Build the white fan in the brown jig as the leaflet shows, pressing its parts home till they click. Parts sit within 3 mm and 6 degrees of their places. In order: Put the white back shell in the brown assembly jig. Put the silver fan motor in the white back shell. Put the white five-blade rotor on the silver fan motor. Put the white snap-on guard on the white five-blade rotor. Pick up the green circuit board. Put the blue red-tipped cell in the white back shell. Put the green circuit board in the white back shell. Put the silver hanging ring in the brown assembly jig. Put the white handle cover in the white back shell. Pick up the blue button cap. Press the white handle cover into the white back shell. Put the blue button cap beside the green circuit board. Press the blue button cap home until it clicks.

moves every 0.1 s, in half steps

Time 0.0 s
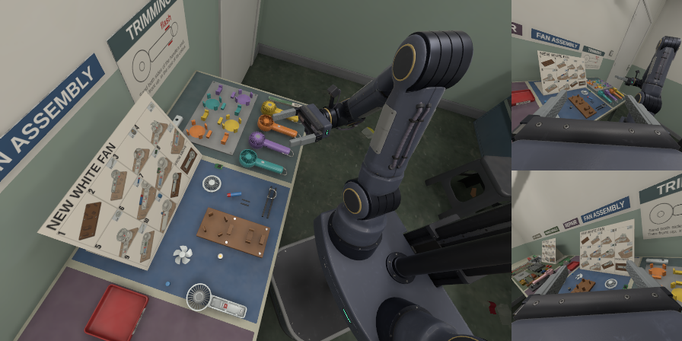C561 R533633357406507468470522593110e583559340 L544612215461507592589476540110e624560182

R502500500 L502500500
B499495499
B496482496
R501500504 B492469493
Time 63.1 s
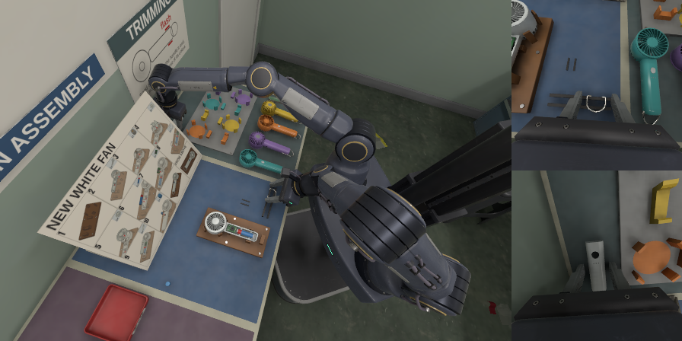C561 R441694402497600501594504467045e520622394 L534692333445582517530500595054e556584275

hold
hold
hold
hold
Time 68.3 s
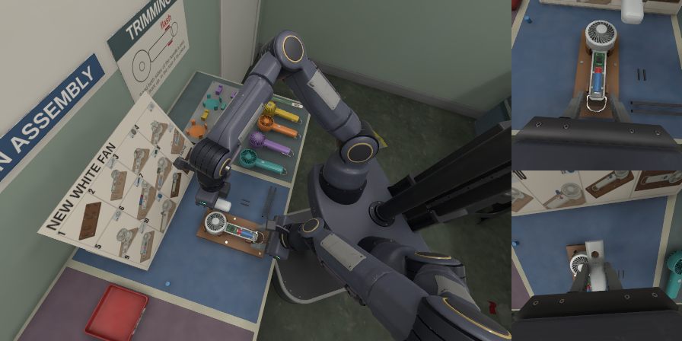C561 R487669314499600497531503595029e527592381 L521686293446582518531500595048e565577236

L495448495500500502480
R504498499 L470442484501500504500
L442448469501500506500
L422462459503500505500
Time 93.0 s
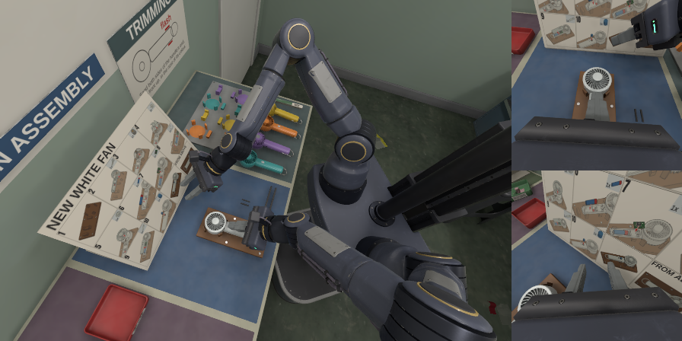C561 R464677325436571470458500591040e536594399 L501680300429567523530500595000e561579241

L504508499500500498500
L505516497
L505522497499500496500
L507526496499500494500
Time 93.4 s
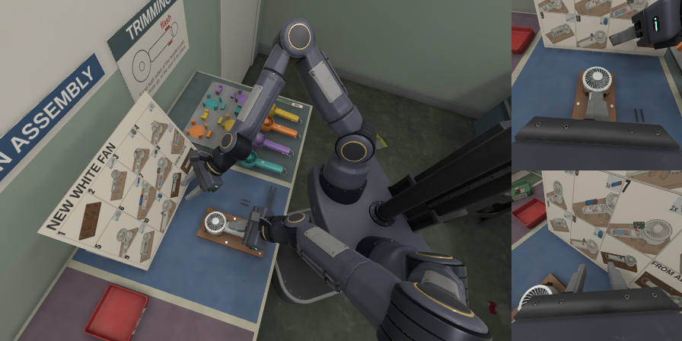C561 R464677325436571470458500591040e536594399 L500680300429567522530500595000e560580240

L507528496
L507530496498500492500
L507532496
hold
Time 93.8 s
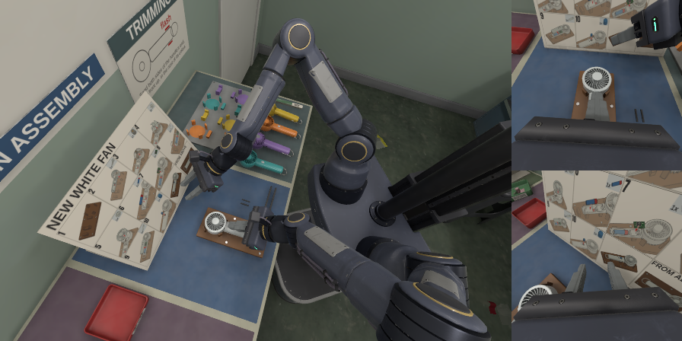C561 R464677325436571470458500591040e536594399 L501680300429566523531500595000e559581240

L507522494499500494500
L505512495
L502502498499500496500
L502490500500500500500
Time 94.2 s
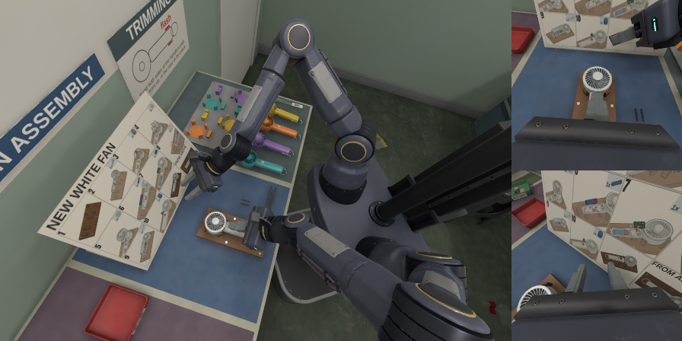C561 R464677325436571470458500591040e536594399 L501680299429567523531500595000e560580240

L504474497500506500500
R504496499 L504460491502512502540
L507466476502522502540
L511480463502532502540
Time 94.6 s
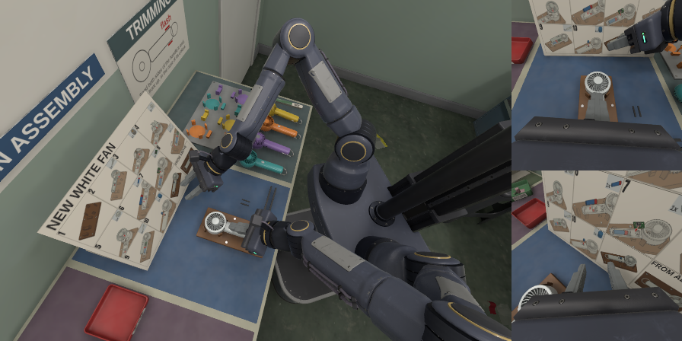C561 R464677325436571470458500591040e536593399 L501674296432566532542500591003e566576235

L513492456505538503540
L513498454505538503540
L513498452505536503500
L513500454503536504500
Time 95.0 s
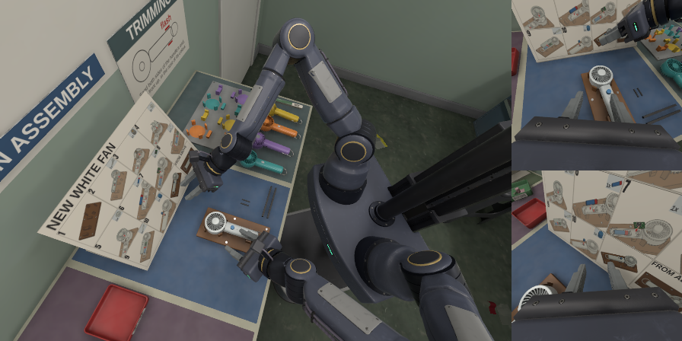C561 R464677325436571470458500591040e536593399 L504673286442563551565498576050e574582213

L515502454503536504500
L515502452505538505500
L515504452505538505500
L515504452505536503500
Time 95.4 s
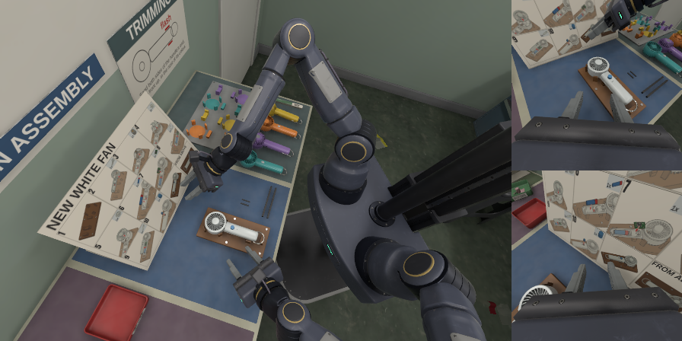C561 R464677325436571470458500591040e536594399 L507674276457560567584499554050e582595195

L515504456505536503500
L515504456503536504500e519554461
L515502462502530502500
L511500473502520502500
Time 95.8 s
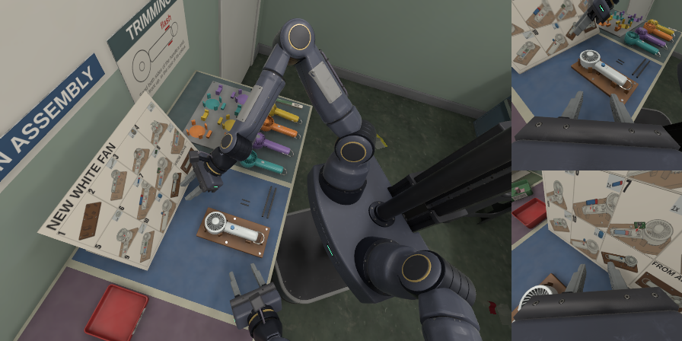C561 R464677325436571470458500591040e536594399 L510675267473558577594500533050e586605187

L505498487502512502500
L503498495
hold
hold
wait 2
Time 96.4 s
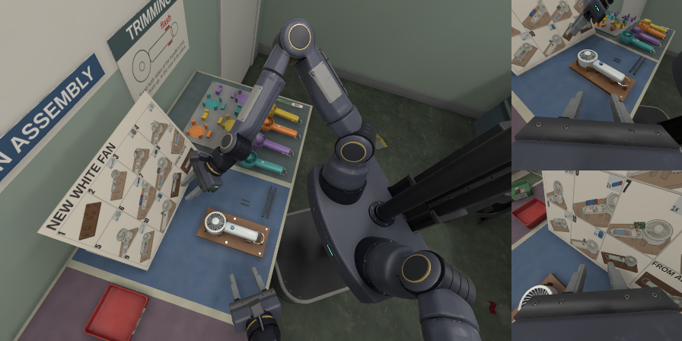C561 R464677325436571470458500591040e536594399 L510674266476557578596500530050e587607186

L501500504
hold
hold
L502498500
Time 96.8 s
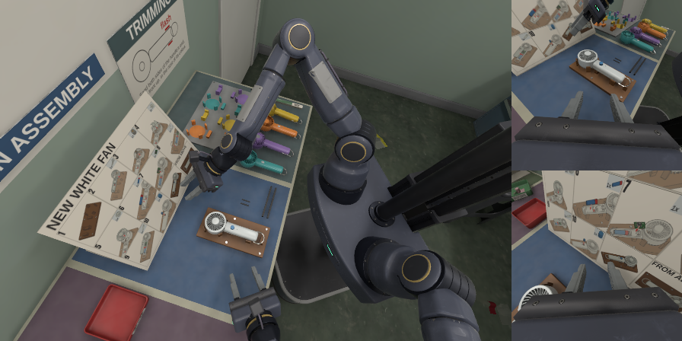C561 R464677325436571470458500591040e536594399 L510675266476557578596500530050e586607186

hold
hold
hold
hold
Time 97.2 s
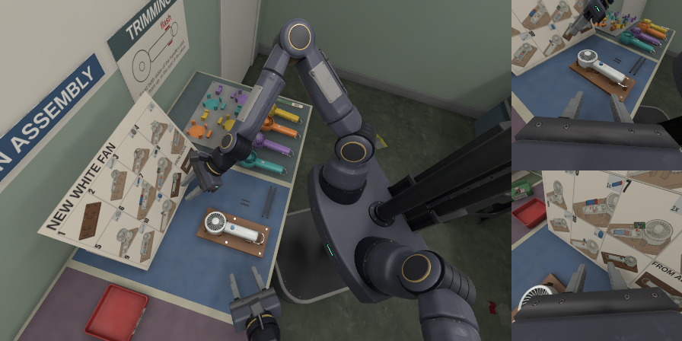C561 R464677325436571470458500591040e536594399 L510674266476557578595500530050e586607186

hold
hold
hold
hold
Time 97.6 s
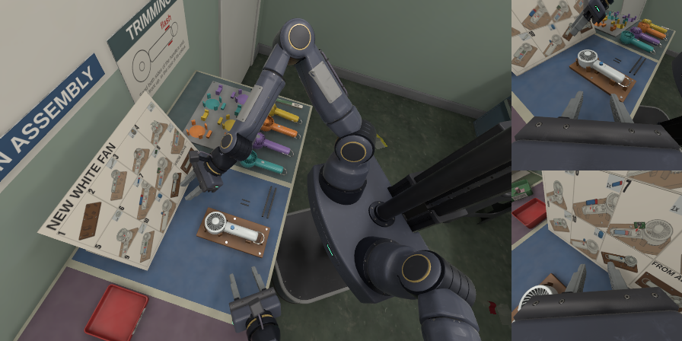C561 R464677325436571470458500591040e536594399 L510674266476557578595500530050e586607186

done
